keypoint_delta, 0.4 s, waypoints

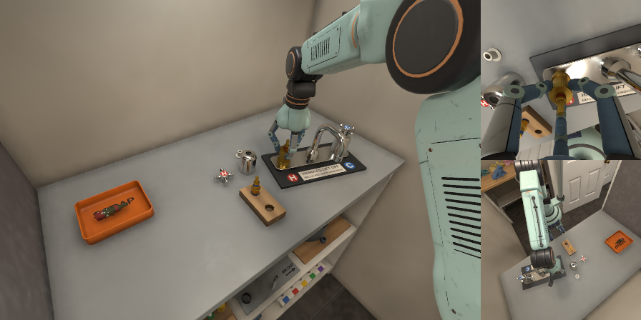R 157 426 560, -1 100 -1, 89 1 -46, 29, tips 0 -23 146, 21 9 145, -20 12 146. Base. Camera 490, 3 64 77, 100 -5 0

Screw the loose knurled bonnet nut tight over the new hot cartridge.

R499497499494500505509500496t500495500i504502500m496503500
